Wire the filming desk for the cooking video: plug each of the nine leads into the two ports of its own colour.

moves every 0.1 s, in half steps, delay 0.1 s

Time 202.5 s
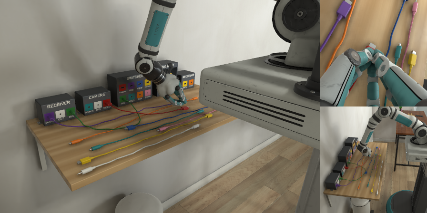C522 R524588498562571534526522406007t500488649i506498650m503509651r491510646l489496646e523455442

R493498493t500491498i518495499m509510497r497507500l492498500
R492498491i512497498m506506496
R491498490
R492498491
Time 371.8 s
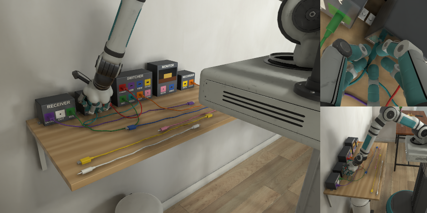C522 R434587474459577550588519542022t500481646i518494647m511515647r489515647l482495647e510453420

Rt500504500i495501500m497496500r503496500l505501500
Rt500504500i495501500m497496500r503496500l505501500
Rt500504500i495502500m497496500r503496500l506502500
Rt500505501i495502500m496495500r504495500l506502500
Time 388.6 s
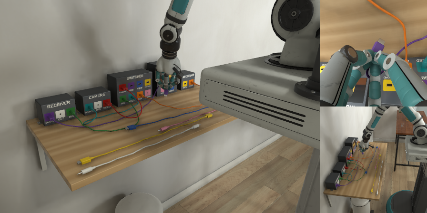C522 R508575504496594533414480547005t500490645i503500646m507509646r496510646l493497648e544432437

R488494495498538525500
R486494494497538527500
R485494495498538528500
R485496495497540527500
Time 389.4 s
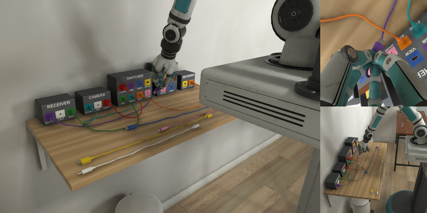C522 R500573502479591535468459585005t500490645i503500646m507509646r496510646l493497648e546430435

R485496495493536525500
R485498495494534529500
R486498494490536531500
R488496495487536530500
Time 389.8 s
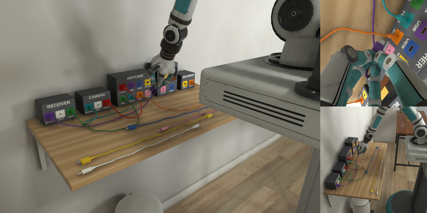C522 R496572502471588537501461592005t500490645i503500646m507509646r496510646l493497648e545430435

R483496496486536529500
R483498496484538530500t500525481
R483498496484538530500
R485498498486536529500
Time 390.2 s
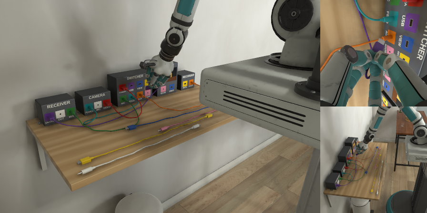C522 R492572501462585537534476591005t500490645i503500646m507509646r496510646l493497648e545431436

R485498498484536530500
R483498499483536529500
R483498499483536529500
R482498500483534529500
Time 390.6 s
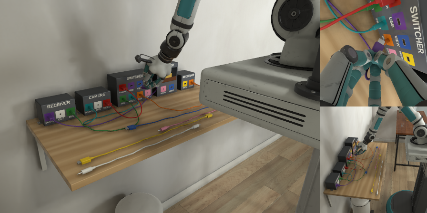C522 R487572501455581538560497580005t500490645i503500646m507509646r496510646l493497648e545432437

R483500502481534530500
R481500503480532529500
R483500505483528526500
R481502506487522522500
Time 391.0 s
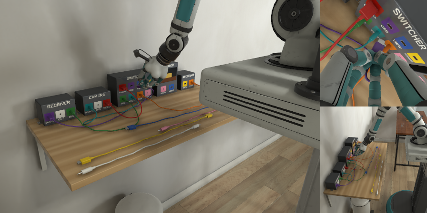C522 R482572501448576538576522561005t500490645i503500646m507509646r496510646l493497648e543434438

R481504509492516515500
R482504510495510510500
R488502508498506507500i465510465
R494500505
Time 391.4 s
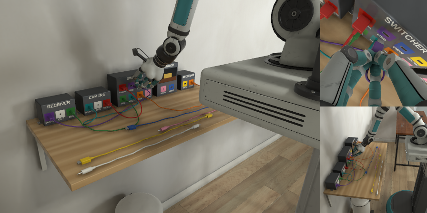C522 R478573503444573540580533551005t500491645i503500646m507509646r496510646l493497648e541436440

hold
hold
hold
R500500500500502497500
R499500501502506496500
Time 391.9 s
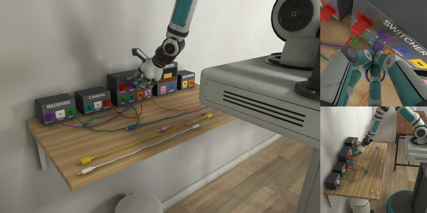C522 R477573504444572540580534550005t500491645i503500646m507509646r496510646l493497648e541437441

R494502502502512493500
R494502502503516492500
R494502502503514492500
R499500501503510495500
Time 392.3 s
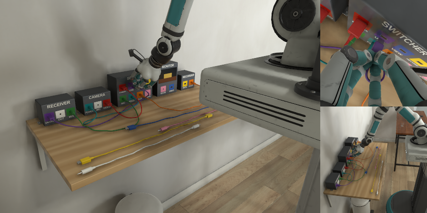C522 R476574505451574545585529544005t500491645i503500646m507509646r496510646l493497648e538437439

R500498500500506497500
hold
hold
hold
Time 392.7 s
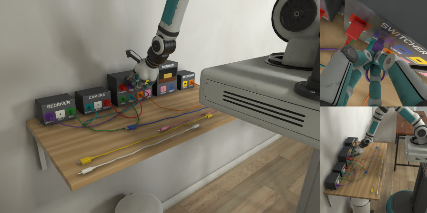C522 R475574505456576548588526540005t500491645i503500646m507509646r496510646l493497648e536438437

R499496501500506494500
R497496503499510490500
R496496501499508493500
R497496503
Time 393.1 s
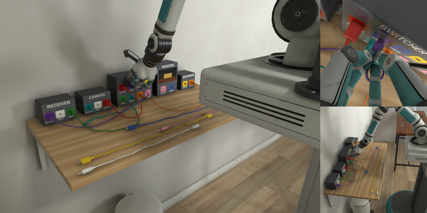C522 R475574505461578550591522536005t500491645i503500646m507509646r496510646l493497648e535438436

R497498505
R497498508
hold
R498498507
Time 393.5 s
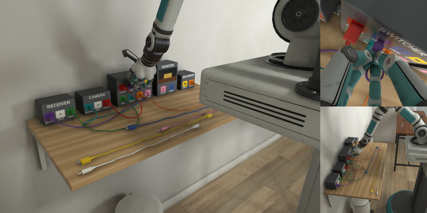C522 R474574506462578550591522535005t500491645i503500646m507509646r496510646l493497648e534438436

hold
hold
R495498510t500529476i461512457m475466459r522464458l543515453
R494498514t500533470i457513446m472462448r525461447l546516442
R492498515t500534469i457513444m472462447r525460446l547516440
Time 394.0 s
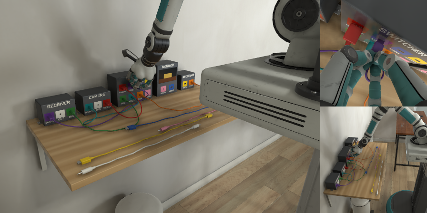C522 R474574506462578550591522535005t500491645i503500646m507509646r496510647l493497648e534438436

R490498519m472461446r526460445l547516439
R489498521501500501500
R487496522
R489496523
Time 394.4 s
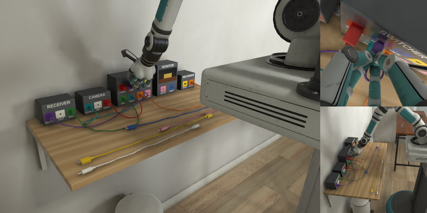C522 R473574506463579549591522535004t500492644i501501645m506510646r495510647l492497648e534439437

hold
Ri459512446
R492498515
hold
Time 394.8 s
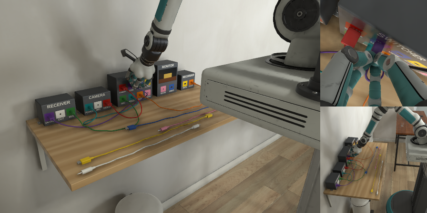C522 R473574507463579549591522535004t500492644i501502644m506510646r496511647l492497648e534439437

R497498508
R500498503t500532470i459511447m473461447l547516440
R501498501t500523480i469508465m478468463r520467462l538513459
Rt500503495i495500491m492488488r506487488l512504486
Rt500488502i517493501m505506499r493505499l490497498
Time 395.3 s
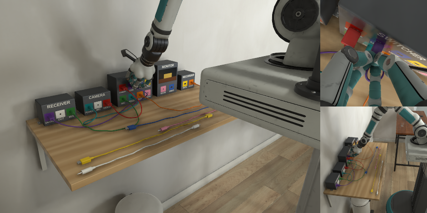C522 R473574507462578549591522535004t500492644i501502644m506510646r496511647l492497648e534439437

Rt500487503i519493503m506509501r490508501l486496500
Rt500490503r490508502l487497501
Rr491507502l492498502
Rr497503500
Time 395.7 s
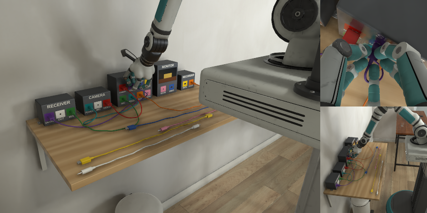C522 R473574507462578550591522535024t500479646i517495646m512516646r488517646l482494646e534439437

Rr501500500
R506498498
R506496495l501500500
R509490492r501499500
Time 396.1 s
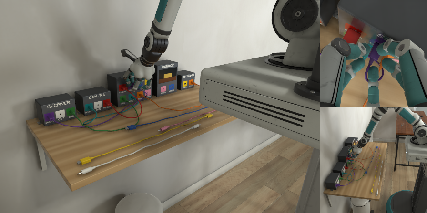C522 R473574507462578550591522535029t500478647i520494647m513518647r486519647l478493647e534439437

R512484489t500501500m500499500r501499500
R516474485r501499500l501500500
R524468482499502501500
R535464479500508503500
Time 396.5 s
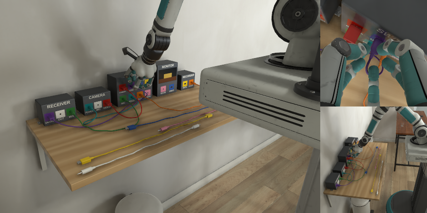C522 R475571505462578550591522535027t500479647i520494647m513517647r487518647l479493647e536435434

R548466482498514504500
R560474487498522507500
R570484491498528507500
R580496496498536507500
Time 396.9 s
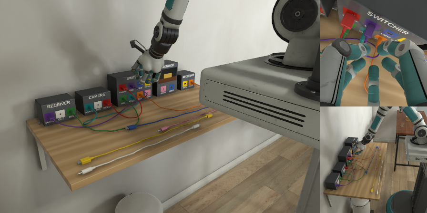C522 R484564501464577553593526526026t500479647i520494647m513517647r488517647l480493647e542428429

R585502499499540508500
R588508502500544506500
R589512504501544501500
R586516504501544499500
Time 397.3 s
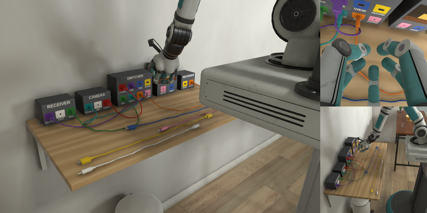C522 R502564501477576561595531498026t500479647i520494647m513517647r488517647l480493647e546426428

R585518505501544499500
R587520508503546497500
R590522508503548495500
R590524508502550493500
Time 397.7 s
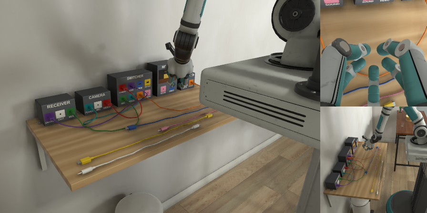C522 R521568503498575566589531467026t500479647i520494647m513517647r488517647l480493647e546427431

R587526511501550492500
R582528511502546490500
R574528512503544492500
R573530513502546493500
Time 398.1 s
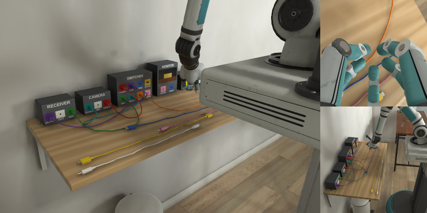C522 R540574506526574562574527438026t500479647i520494647m513517647r488517647l480493647e545432437

R571532514499546493500
R567534513499542493500
R559536512500536494500
R545532511499526496500
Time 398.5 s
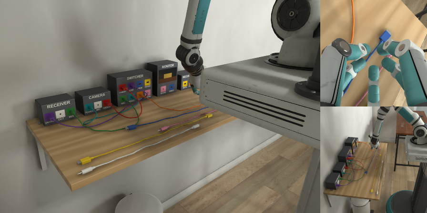C522 R556581508548572550550524417026t500479647i520494647m513517647r488517647l480493647e544441447

R531524508500516497500
R518516505501508499500
R510510502500504500500
hold
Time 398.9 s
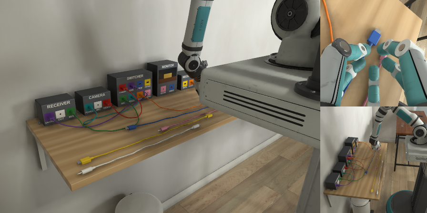C522 R564587510557571542539523411026t500479647i520494647m513517647r488517647l480493647e545447453

hold
hold
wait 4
R508502503
R514504509
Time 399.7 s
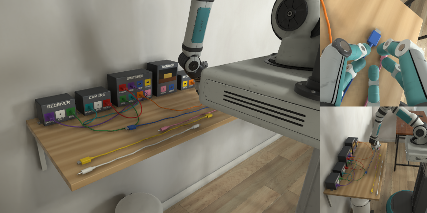C522 R564588511557571542538522410026t500479647i520494647m513517647r488517647l480493647e545448453

R523508520499502499500
R530512524
R528514523500502500500
R523514517500502500500
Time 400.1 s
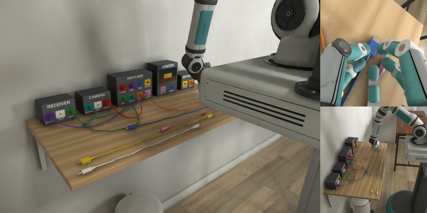C522 R569590515558571541537521410026t500479647i520494647m513517647r488517647l480493647e547450456

R513514512
R507514505
R503512500
R501508499t500502500i498500500m499499500r501498500l502501500
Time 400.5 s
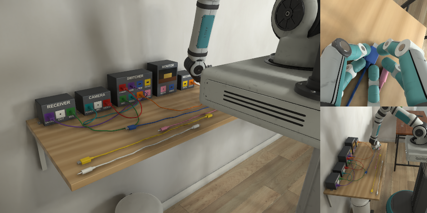C522 R571594517558571540537521409026t500479647i520494647m513517647r488517647l480493647e549454459

R501508499t500505500i495501500m497496500r502496500l504502500
R500508497
R500508497t500505500i495502500m497496500r501497501l503502501
R500506497t500505500i495502500m497496500r500497501l502502501
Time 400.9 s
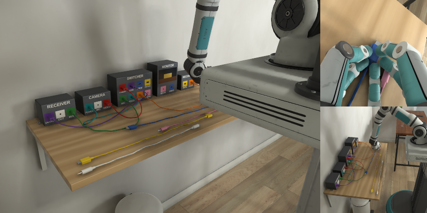C522 R571595517558571540537522409017t500483647i517494647m510514647r493513645l487494646e549455460

R500506497t500505500i495502500m497496500r498499501l500502501
R500506497t500505500i494502500m497496500r496501501l496501501
R499506496t500506500i494502500m496495500
R499508496t500501499i494502499m495495499
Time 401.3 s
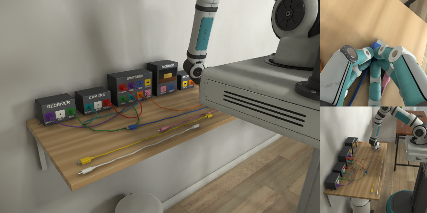C522 R570595517558571541537522410010t500487648i512496648m509511648r495512645l489494645e548456460

R500508494i492503501m494493500
Rt500504498i492503500m493492500r496500501l497501501
Rt500510496i489504493m492491493r501495498l504504498
Ri489505490
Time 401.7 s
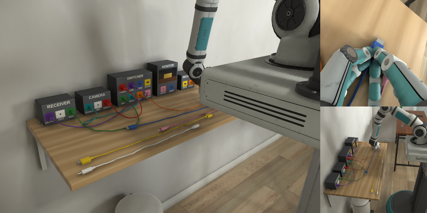C522 R570595517558570541537522410009t500487648i509496651m508508651r494512645l489495645e548456460

Rt500510495i489505490m491491489r502494497l506503497
Rt500510495i488504491m490489490r502493497l507503496
Rt500510495i487504491m489488490r503492496l507503496
Rt500511494i486504490m488486489r503492495l508504494
Rt500512494i485504490r504491495l510504494
Rt500512493i484504489m487484487r505490493l511504493
